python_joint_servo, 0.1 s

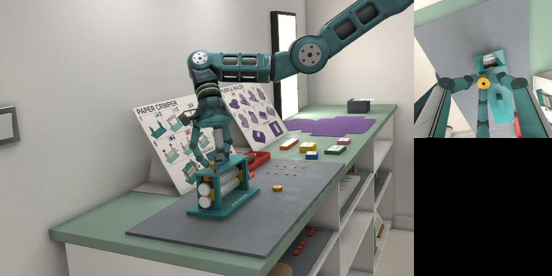R joints 3 50 46 39 -107 77, 605 38 1009, 0 0 -100, 30 -95 0, 23, tips 0 -18 152, 18 10 152, -17 10 152. Torso joints 812. Base. Camera 560 1089 1277, 6 -98 -19, -100 -4 -7
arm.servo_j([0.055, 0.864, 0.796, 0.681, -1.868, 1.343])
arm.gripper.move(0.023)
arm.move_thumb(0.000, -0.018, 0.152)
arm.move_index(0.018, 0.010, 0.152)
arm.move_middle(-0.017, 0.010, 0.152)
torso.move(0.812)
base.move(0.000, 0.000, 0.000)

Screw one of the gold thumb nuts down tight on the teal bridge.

arm.servo_j([0.054, 0.877, 0.750, 0.674, -1.848, 1.328])
arm.gripper.move(0.007)
arm.move_thumb(0.000, -0.012, 0.149)
arm.move_index(0.007, 0.008, 0.148)
arm.move_middle(-0.005, 0.008, 0.147)
